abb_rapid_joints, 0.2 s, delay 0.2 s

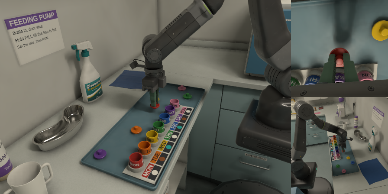R joints -35 37 93 0 50 27, 475 213 933, 0 0 -100, 14 -99 0, 13. Torso joints 471. Camera 72 831 1371, 51 -71 -49, -83 -56 -5
MoveAbsJ [-35.3,36.6,93.3,-0.1,50.1,27.0], vmax, fine, tool0;
g_MoveTo 12.9;
Set_torso [470.8];

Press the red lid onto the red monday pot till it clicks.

MoveAbsJ [-46.0,36.2,89.1,-0.1,54.7,37.7], vmax, fine, tool0;
g_MoveTo 10.5;
